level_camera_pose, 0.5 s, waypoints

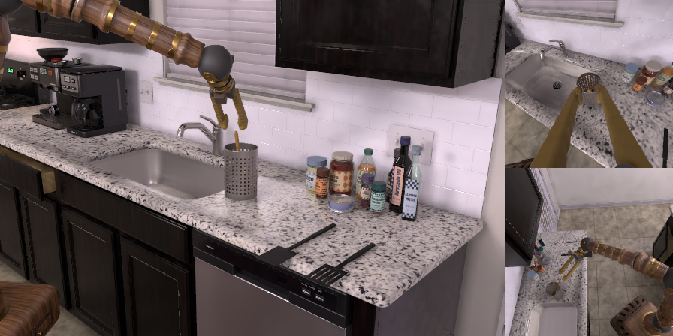R -57 387 1667, 13 67 73, 99 -1 -17, 36. Camera 684, 0 31 95, 100 -1 0
R486597667513567573599499483036

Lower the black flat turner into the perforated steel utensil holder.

R486596664513567573598499483076
